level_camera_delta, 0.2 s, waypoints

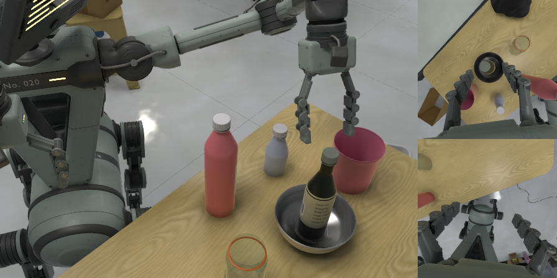R -287 520 434, 0 100 0, -97 0 -22, 116. L 209 533 583, 10 91 -40, -97 0 -23, 70. Camera 1573, 0 69 72, 100 0 0

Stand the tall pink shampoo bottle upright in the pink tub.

R500500500 L466482515500500500499
